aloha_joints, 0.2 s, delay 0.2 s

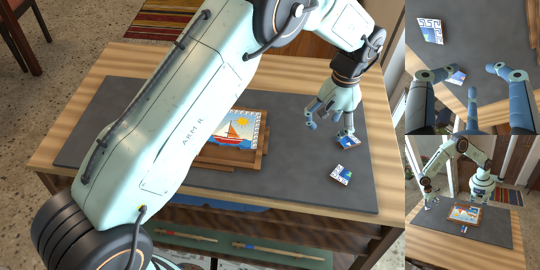R joints 32 44 79 5 51 -73, 488 -319 76, 0 0 -100, 79 61 0, 58, tips 0 -37 147, 32 18 147, -32 18 147. Torso joints 280. Base. Camera -158 -209 718, 63 22 -75, 28 -96 -5
[0.565, 0.766, 1.373, 0.094, 0.897, -1.273, 0.41, 0.000, -0.037, 0.147, 0.032, 0.018, 0.147, -0.032, 0.018, 0.147, 0.280, 0.000, 0.000, 0.000]

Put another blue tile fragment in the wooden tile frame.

[0.618, 0.912, 1.151, 0.098, 0.970, -1.142, 0.41, 0.000, -0.037, 0.147, 0.032, 0.018, 0.147, -0.032, 0.019, 0.147, 0.280, 0.000, 0.000, 0.000]
